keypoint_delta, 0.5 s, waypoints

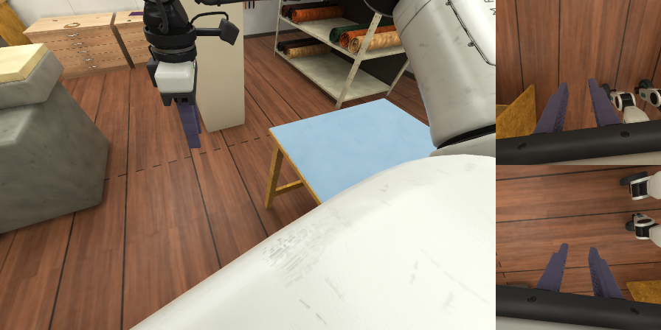R -120 278 307, -5 100 -1, 14 0 -99, 36. L -552 322 19, 0 100 0, 83 0 55, 35. Base. Head -32 51. Camera 560, 0 78 62, 100 0 0

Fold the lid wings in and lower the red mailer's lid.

R501500502499501499499501499 L501500502500501499500501499 B503500422 E500500
